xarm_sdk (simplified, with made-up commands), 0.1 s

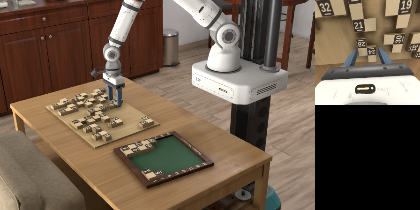R 498 -233 34, 0 1 -100, -2 -100 -1, 64. Base. Camera 1389 1277 835, -54 -72 -43, -80 60 -2
arm.set_servo_cartesian([498.4, -232.6, 34.0, -179.7, 0.0, -0.9])
arm.set_gripper_position(498)
base.move(0.0, 0.0, 0.0)

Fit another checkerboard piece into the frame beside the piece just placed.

arm.set_servo_cartesian([498.5, -232.6, 29.8, -179.7, 0.0, -1.0])
arm.set_gripper_position(351)
base.move(0.2, 0.0, 0.0)
